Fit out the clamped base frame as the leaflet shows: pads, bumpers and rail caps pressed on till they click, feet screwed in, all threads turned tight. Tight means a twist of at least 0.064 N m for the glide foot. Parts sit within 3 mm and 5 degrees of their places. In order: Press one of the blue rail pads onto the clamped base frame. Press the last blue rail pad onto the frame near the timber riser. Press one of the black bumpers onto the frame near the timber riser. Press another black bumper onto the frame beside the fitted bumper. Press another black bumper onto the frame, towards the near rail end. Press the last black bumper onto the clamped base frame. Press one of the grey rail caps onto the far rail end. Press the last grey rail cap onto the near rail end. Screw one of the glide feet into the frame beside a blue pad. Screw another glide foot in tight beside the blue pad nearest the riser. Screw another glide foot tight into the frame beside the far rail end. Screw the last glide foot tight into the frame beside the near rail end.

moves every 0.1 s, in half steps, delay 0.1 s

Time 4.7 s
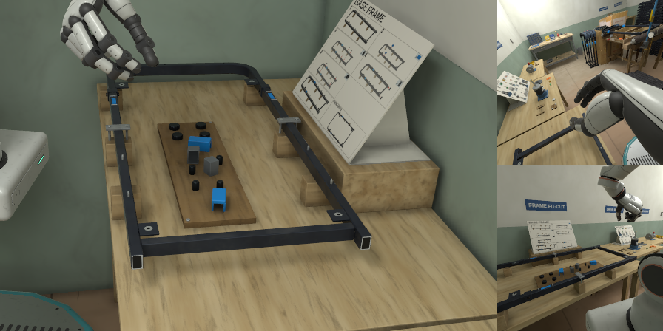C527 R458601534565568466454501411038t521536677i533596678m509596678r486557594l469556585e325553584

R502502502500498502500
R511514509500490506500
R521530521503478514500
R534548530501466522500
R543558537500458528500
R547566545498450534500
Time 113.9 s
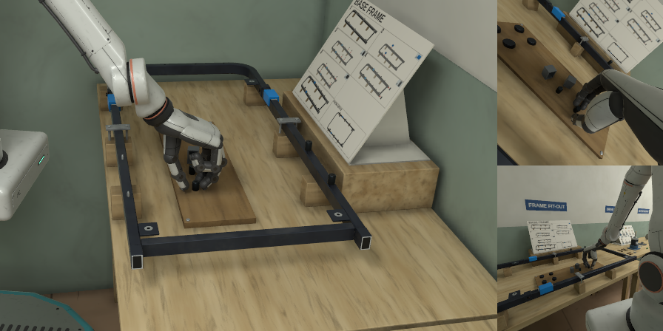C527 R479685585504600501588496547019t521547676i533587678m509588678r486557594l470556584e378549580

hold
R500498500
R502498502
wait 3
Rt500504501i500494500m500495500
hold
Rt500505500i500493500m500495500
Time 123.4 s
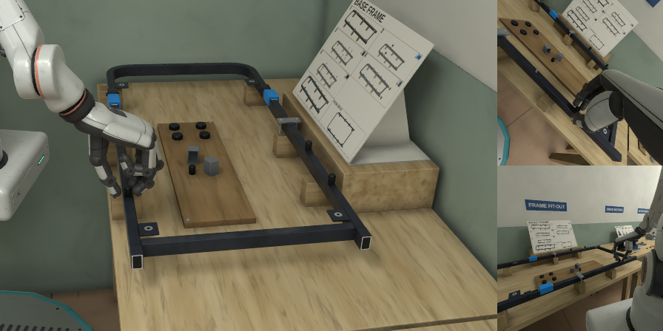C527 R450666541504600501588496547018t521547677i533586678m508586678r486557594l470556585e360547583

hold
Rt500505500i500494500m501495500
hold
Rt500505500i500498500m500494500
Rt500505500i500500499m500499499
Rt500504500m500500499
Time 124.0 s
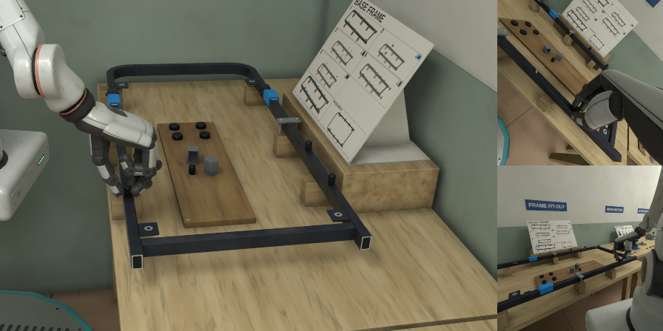C527 R450666541504600501588496547009t521552677i534583679m509582679r486557594l470556585e360547583

Rt500502500
Rt500503499i499495499m500495499r500500499l500500499
Rt501507497i499493498m499493498r500500496l500500496
Rt501511496i499491498m499492497l501501496
Rr500500496l501501496
Rt500507498i499494499m500497499r500500496l501501496
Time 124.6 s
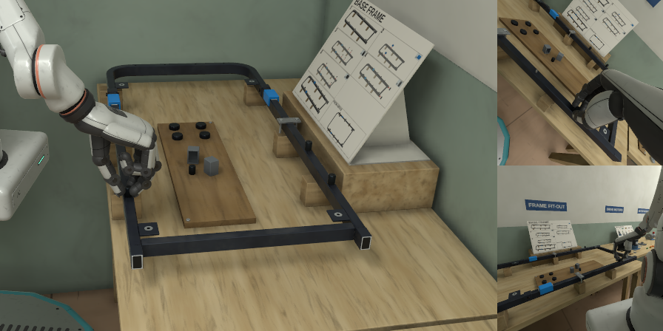C527 R450666541504600501588496547005t522555676i534582678m509580678r486557590l470556581e360547583

Ri498495498r500500496
Rr499501496l500501497
Rr499501496l500501497
hold
Ri499494498m500496498r500501496l500501497
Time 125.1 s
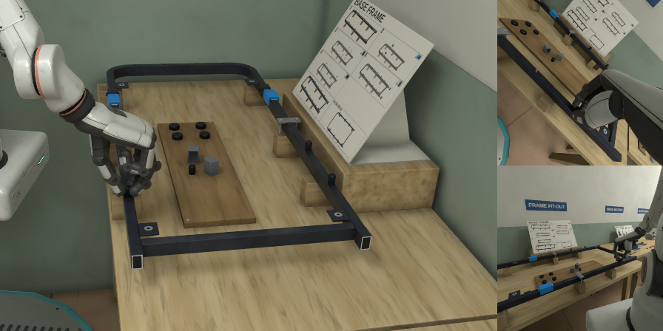C527 R450666541504600501588496547005t521555676i534582678m509580678r486558584l470558575e360547583

hold
R498496498
R498492500t501508498m500496499r500502499l500501499
R498492500
Rt501509497i498493498m500495498r499502499
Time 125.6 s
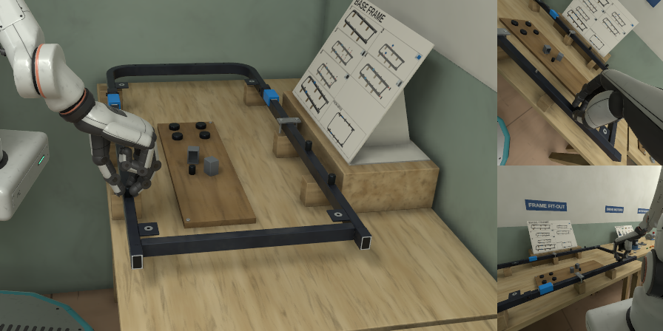C527 R449666541504600501588496547005t521555676i534582678m509580678r486559580l469559573e360547583

Rt501510497i498492498m500494497r499502499
R500494500t501511496
Ri498491497m500493497
Rt500506498i499496498m500497498
R498498500t500501500i500501500m500501500r500499500
Rt500499500
Rt500499500i500502500m500502500
Rt500498500i500502500m500502500
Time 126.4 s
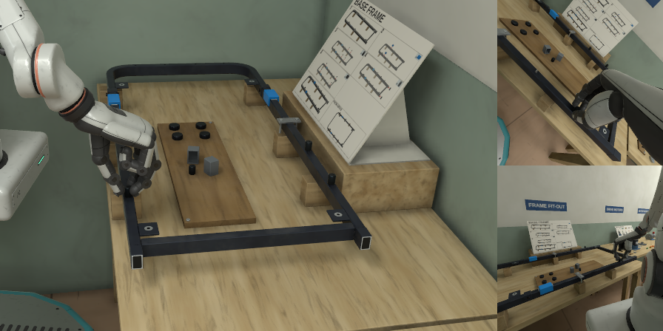C527 R449665541504600501588496547007t521554677i534584679m509582679r486560580l469560572e359547583

Rt500497500i500503500m500503500
Rt500494500i499505500m500506500r500499505l501497503
Rt500494500i499503499m500505499r500498505l500498504
Ri500500499m500502499r500496506l501497508
R500500500i500498500r500499508l501499505
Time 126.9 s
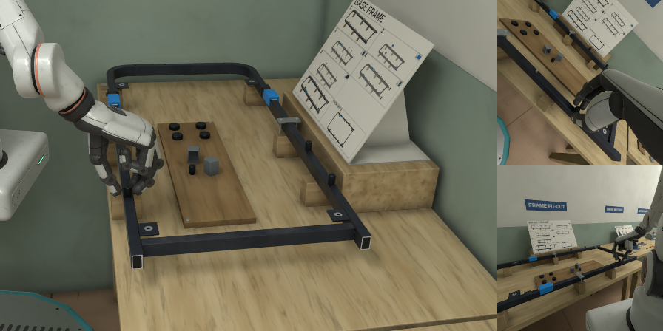C527 R449665541504600501588496547019t521548676i533589678m509588678r486558584l469557576e359547583

Rm500499500r500500506
R500502500i500499500r500501505l501500502
Rr500500503l500500502
Rl500500502
Rl500500502
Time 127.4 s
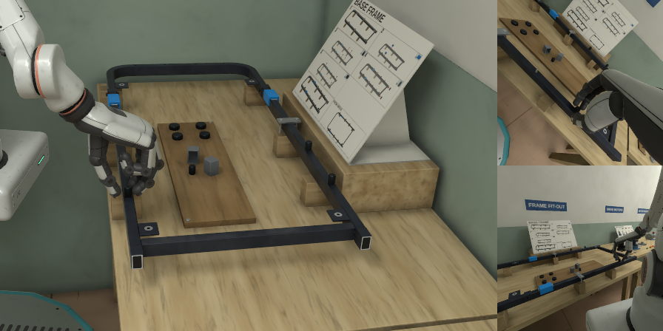C527 R449666541504600501588496547019t521547676i534587678m509587678r486557593l469556582e360547583

Rr500500501
R500496500t500501500i500498500m500498500l501499502
R500478502t500503499r500500499l501499501
R503460512500504500500t500501500r500499500
R514458537500516500500t500503499i500498499r500500499
R526468564500528500500t500499501i500501500r500500501
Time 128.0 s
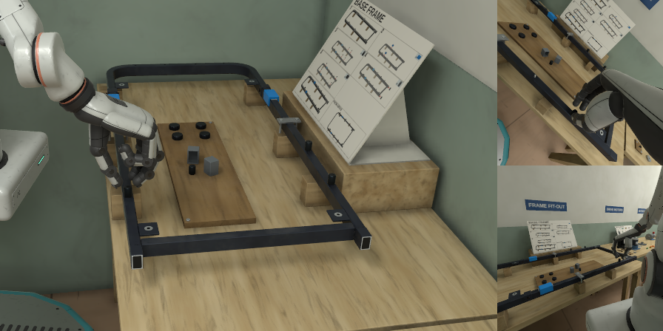C527 R450660543504600501590496544015t521548676i534585678m509585678r486557594l470555584e357547585

R531482576500532498500i500501500
R531492580500534498500
R527500570500532498500
R519502551500524498500
R515502539502522498500
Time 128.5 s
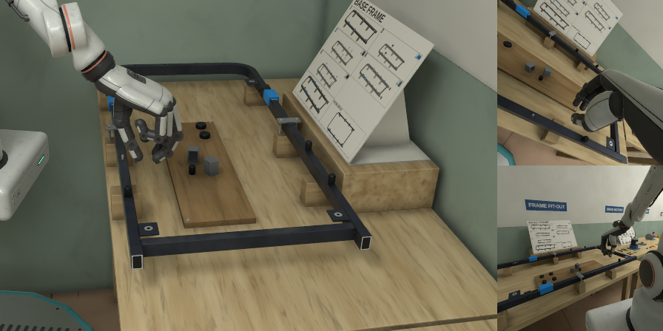C527 R458657562503600499599497516016t521547677i534585678m509585678r486557594l470555584e342548594

R514502535502522498500
R514504537500520498500
R514502535500520498500
R512502529500518498500
R510504525502518498500
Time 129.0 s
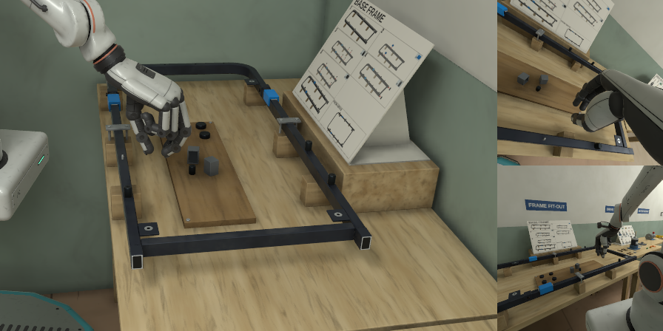C527 R462658572504600498600496496016t521547677i534585678m509585678r486557594l470555584e336549591

R510504525502518500500
R510504523500516500500
R510504523500516500500
R508504524502518500500
R510504525500522500500
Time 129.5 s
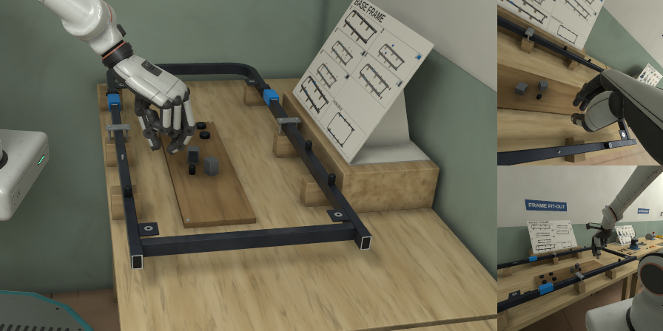C527 R465659579504600498598496480016t521547677i534585678m509585678r486557594l470555584e337549587

R512506525500522500500
R512508525500522498500
R512506525500524498500
R514508531500530500500
R519514543500542500500
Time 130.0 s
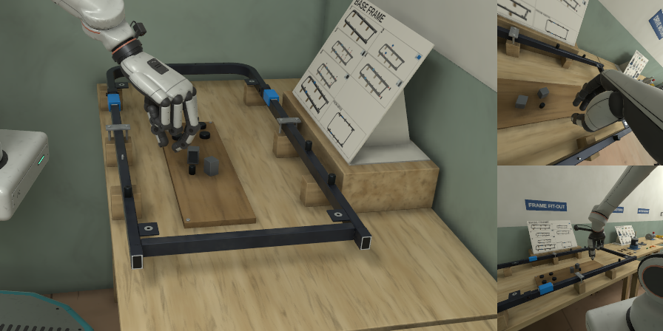C527 R468661586504600497591495458016t521547677i534585678m509585678r486557594l470555584e343548583

R523518553500552500500
R524520555500554500500
R524524555500554500500
R521530551500550502500
R517534541502540502500
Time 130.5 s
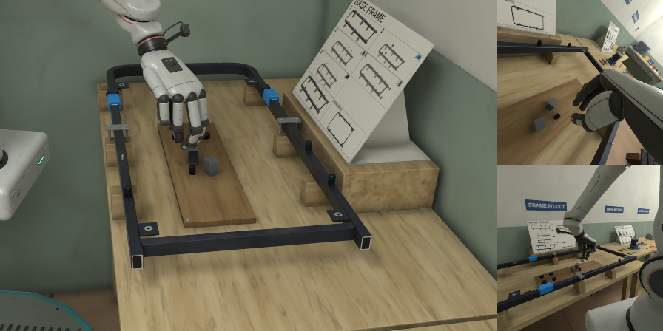C527 R474666599504600495564494423016t521547677i534585678m509585678r486557594l470555584e366547589

R510536523502524502500
R503530508500510500500
R500516500
hold
hold
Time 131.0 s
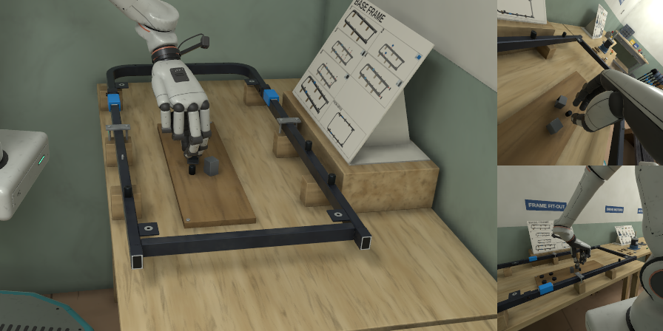C527 R476674605502600494547494412016t521547677i534585678m509585678r486557594l470555584e381551597

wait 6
R498498498
hold
hold
R500512498502500502500
R502526500
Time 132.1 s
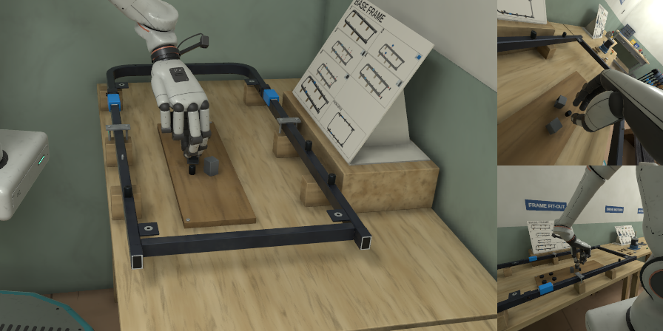C527 R476674605502600494547494412016t521547677i534585678m509585678r486557594l470555584e380550597

R504536500
R502536498
R500532498
R498522498
R498510500502500500500
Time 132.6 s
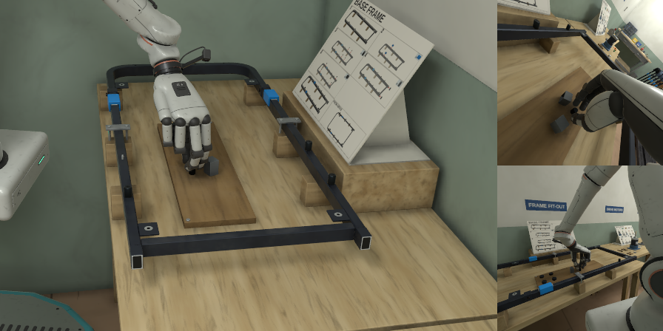C527 R477683605501600495547495412016t521547677i534585678m509585678r486557594l470555584e386552599

R498502498
hold
hold
Rt500504499i500498500m500498500
Rt500506499i500496500m500496500
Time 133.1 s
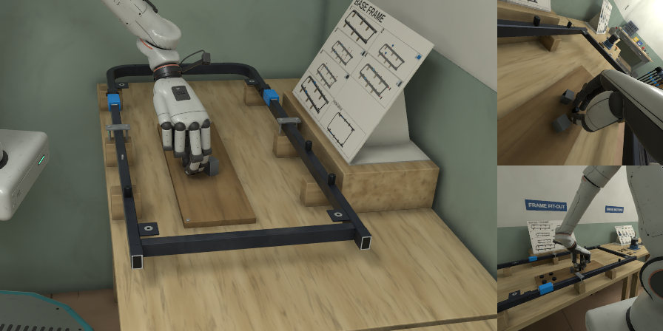C527 R477684605501600496547496412016t521548677i534585678m509585678r486557594l470555584e386553600

Rt500506500i500496500m500495500
Ri500495500m500495500
Rt500498500i500501500m500495500
Ri500501500m500495500
Rt501504499i499497499m500500499r500500499
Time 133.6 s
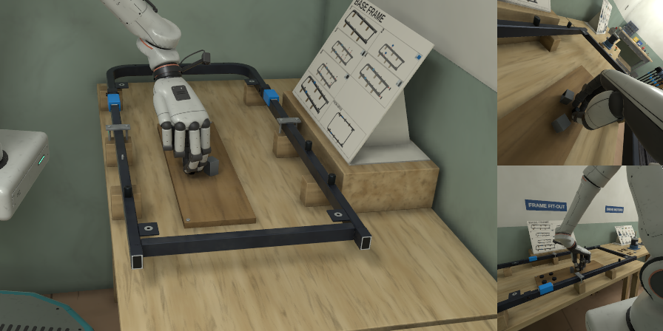C527 R477684605501600496547496412007t521552677i534582678m509579678r486557594l470555584e386553600

Rt501511498i499494499m500500499r500501497l500501498
Rr500500496l501501496
Rt501509497m500497499r500500496
Rt502509497i499493498m500496498r500500496l501501496
Rt502510497r500500496l501501496
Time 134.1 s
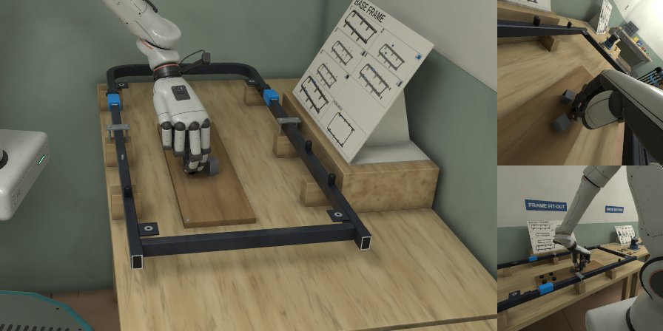C527 R477684605501600496547496412004t521554676i534582679m509578677r486557590l470556581e386553600

Ri498492497r500501496
R498496500t502510497i498491497m500499500r500501496l500501497
R498480498t502510497r500501496l500501497
R496458496t502511497r499501496l500501497
R487438489500504500500r499501497l500501497
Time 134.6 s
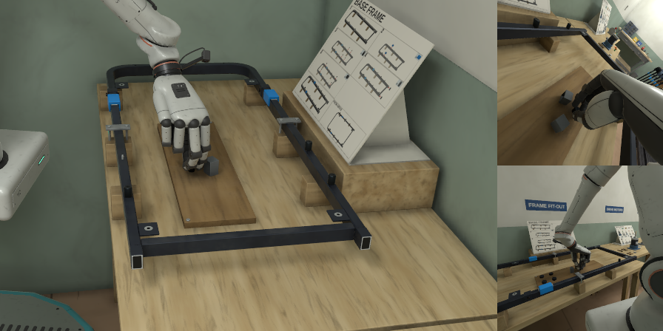C527 R477682605501600496547496412002t521555676i535582679m509576677r486558583l470558575e385552599

R473430482500506500500t502512496i497490496m500498499r499501497
R456430471500508500500t503513496i497489496m500497499r500502498
R439438460500512500500
R429446453498516502500r500502499
R425452449498516502500
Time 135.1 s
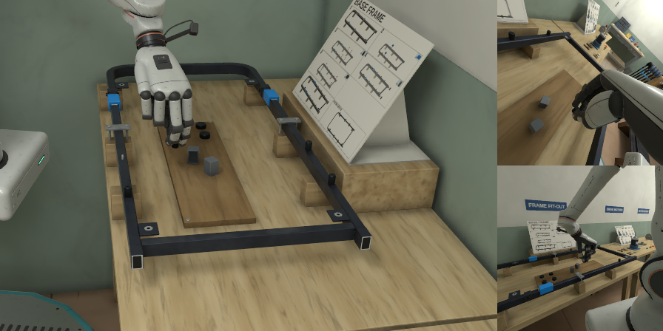C527 R466664598502600496540496408002t521555676i534582678m509575677r486560580l469559572e369548591

R420460445498516502500
R418468443500518502500
R425480449500516502500
R433494454498514502500
R458512469496510502500
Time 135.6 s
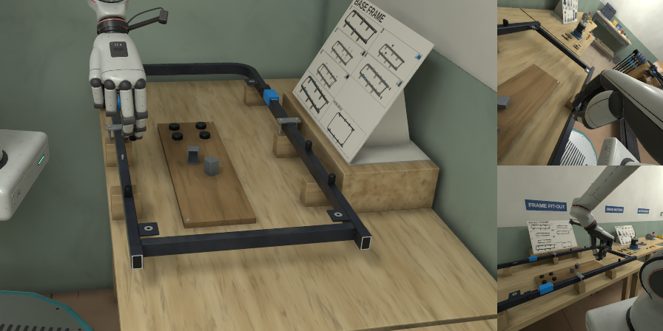C527 R445655584501600497526496403002t521555676i534582678m509575677r486561579l469559572e346547580

R481524485
R494520494
R498510498
hold
hold
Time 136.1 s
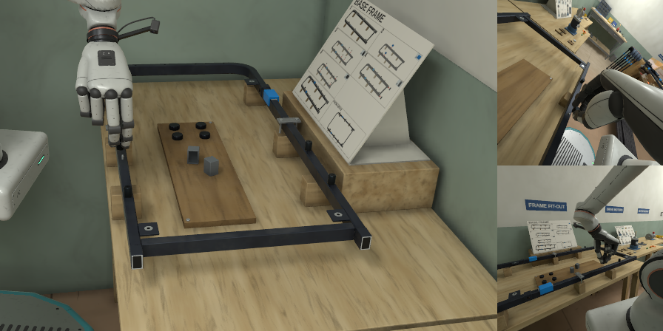C527 R441659581500600495523495403002t521555676i534582678m509575677r486561579l469559572e343548579

hold
Rt504513496i497488496m500498499
hold
hold
R502510502500502498500
R502520506
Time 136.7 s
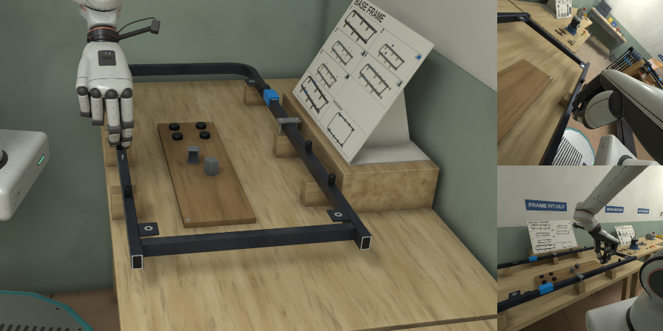C527 R441659581500600495523495403002t521555676i534582679m509575677r486561579l469559572e344548579

R502522506500500498500
R502516502
R500514498
R498514498
R498510498
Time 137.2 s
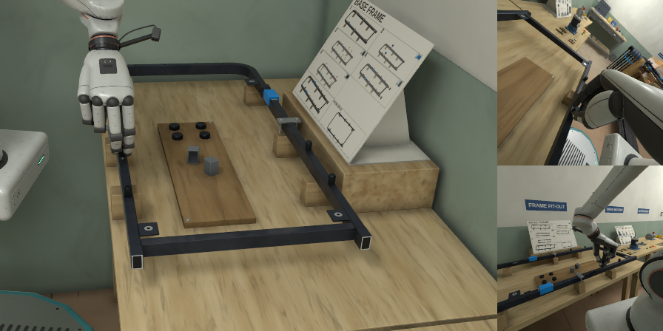C527 R441664582502600495522494403002t521555676i534582679m509575677r486561579l469559572e347547581

Rm500499500
hold
hold
Rt501507498i499493498
Rt501500500i500499500m500500499
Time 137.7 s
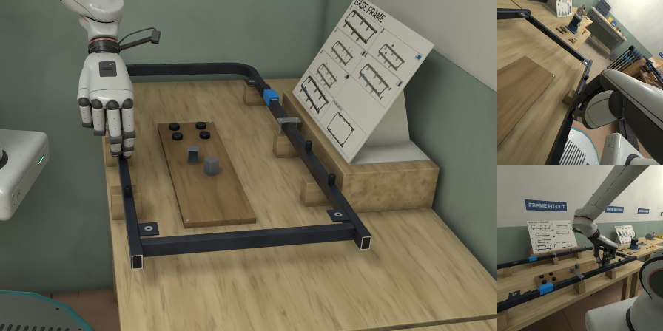C527 R441665582502600495522495403002t521555676i534582679m509575677r486561579l469559572e348547581

Rt500499500i500501500m500501500
Rt500499500i499502500m500502500
Rt500498500i499502500m500503501
Ri500503499m500504500
Rt500494499i500505499m500510500r500500504l500500503
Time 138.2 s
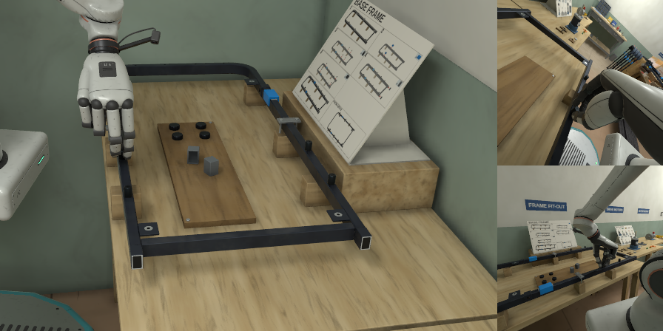C527 R441665582502600495522495403007t521552677i534585679m509577677r486561579l469559572e348547581

Rt500495500i500503500m500508501r500498505l500498504
Ri500499500r500497510l501497508
hold
Rr500500505l500500504
Rr500500503l500500502
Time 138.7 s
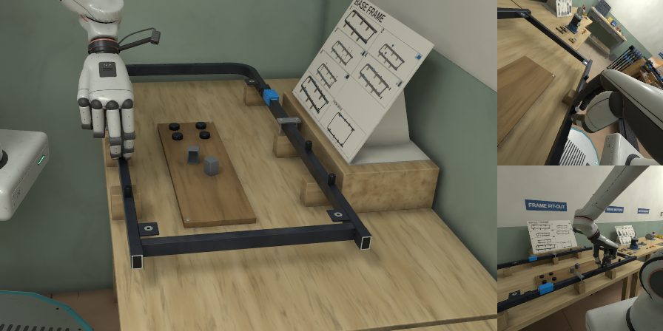C527 R441665582502600495522494403019t521546677i534587678m509586678r486558589l470556580e348547581

R500492500r500500503l500500502
R502476500500500502500l501500502
R504472494502500502500r500499502l501500502
R505480482502500502500
R506492474l500499501
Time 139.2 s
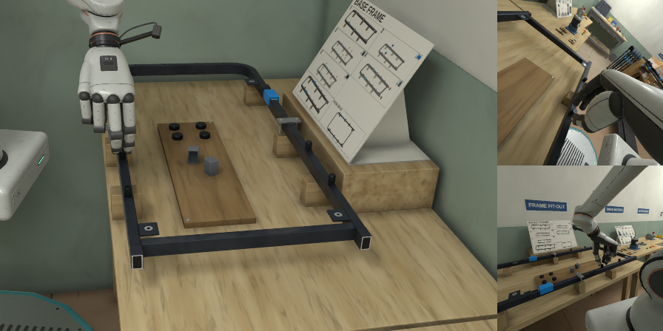C527 R442661582501600495522495403018t521546677i534586678m509586678r486557593l470556584e346548580

R504502476
R503508484
hold
R500500498
Rt501501500
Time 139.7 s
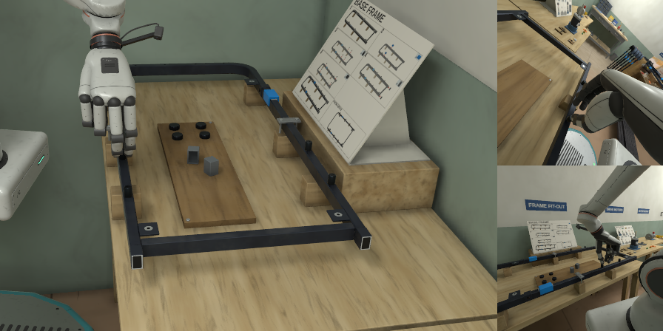C527 R443661577500600496522496403019t521546677i534586678m509586678r486557594l469555585e345548581

hold
hold
hold
R500510498
R500520498
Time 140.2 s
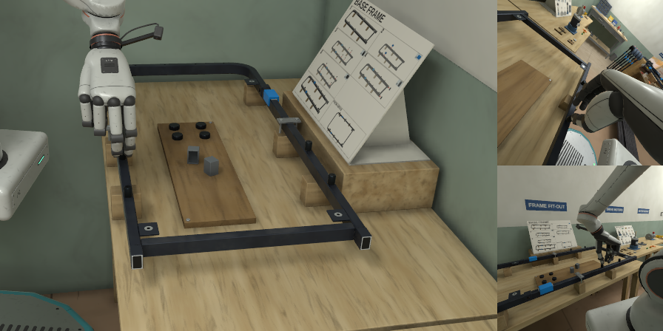C527 R443661577500600496522496403018t521547677i534586678m509586678r486557594l469555585e345548581

R498528498
R496534496
R496534494
R496534494t502498501
hold
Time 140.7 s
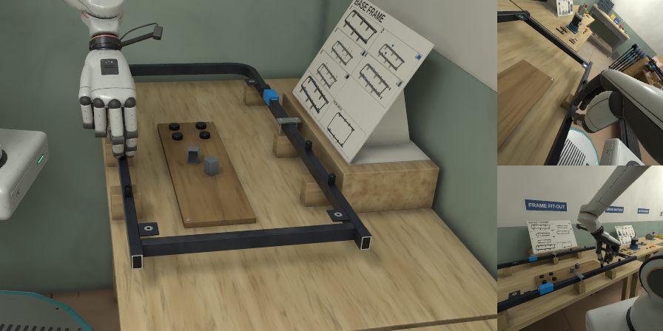C527 R443662577501600498522498403016t520549676i534586678m509586678r486557594l469555585e345547581

Rt503497502
R495530492t503496502
R495514492
R496500496t504495502
R497492510
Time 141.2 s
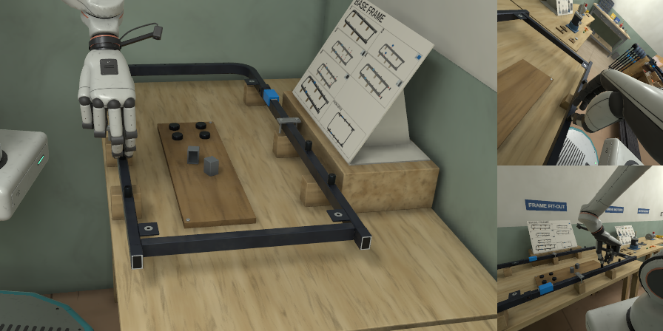C527 R443662577501600498522498403017t522548676i534586678m509586678r486557594l469555585e344548581

R496490524
R494500526t499501500
R495516518t498502499
R497526508t498502499
R500524502
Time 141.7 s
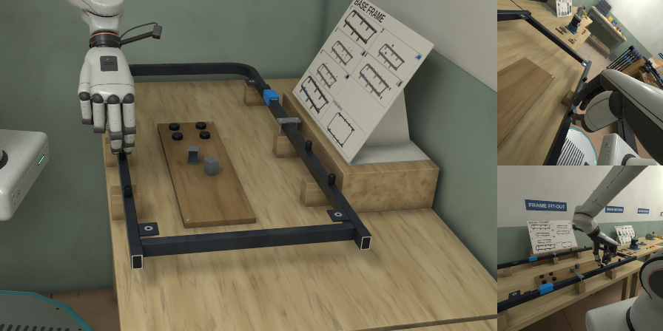C527 R441663582500600495522495403019t522546677i534586678m509586678r486557594l469555585e346548580

R500516498
hold
hold
hold
Rt499503500i500497500m500497500
Rt499505500i500495500m500495500
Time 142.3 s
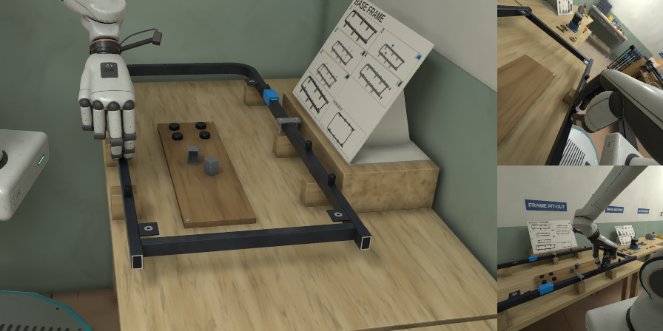C527 R441665582500600496522496403018t522547677i534586678m509586678r486557594l469555585e349547581

Ri500494500m500495500
Rt500505500i500499500m500495500
Rt500504500m500495500
Rt501500500m500495500
Rt500499500m500498500
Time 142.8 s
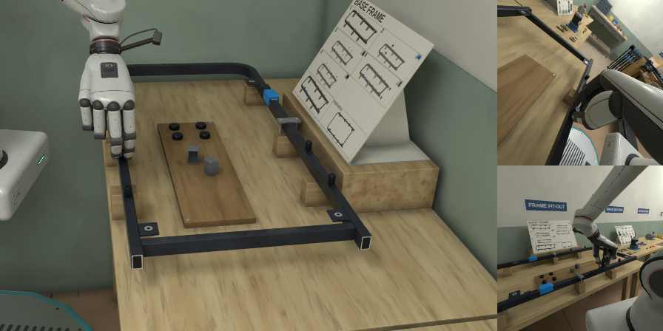C527 R441665582500600496522496403007t521552677i534583679m509579678r486557594l469555585e348547581

Rt501505499i499495499m500499499r500500499l501500499
Rt501510497i499494498m500497497r500500496l501501496
Rt501509497m500497498
Rt501509497i499494498r500500496l501501496
Rr500500496l501501496
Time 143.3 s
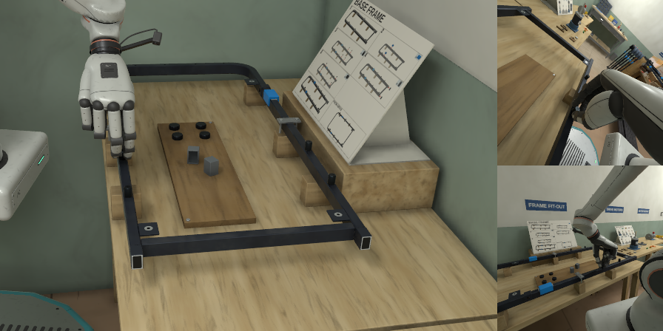C527 R441665582500600496522496403004t521554676i534582678m509577677r486557590l470556581e349547581

Rr500500496
Rr500501496l500501497
Rr500501496l500501497
hold
Rr499501496l500501497
